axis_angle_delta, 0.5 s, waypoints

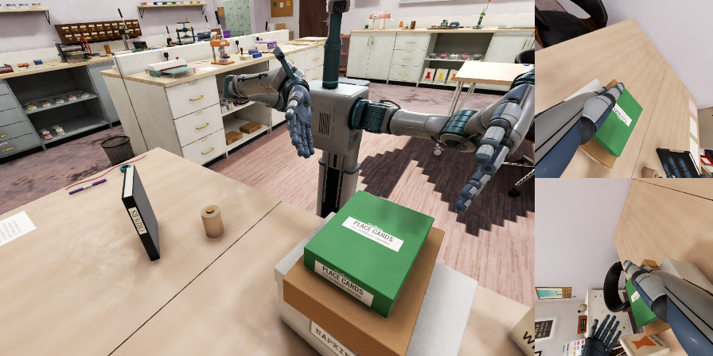R 546 273 1299, 9 97 22, 82 5 -57, 26, tips 56 104 74, 27 140 92, 4 149 97, -17 141 93, -40 121 80. L 553 456 1282, 34 -89 -29, -68 -45 58, 26, tips 55 -104 74, 27 -140 92, 4 -151 96, -17 -142 92, -40 -121 81. Camera 979 507 1459, -61 -57 -55, -66 75 -6

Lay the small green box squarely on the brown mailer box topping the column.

done
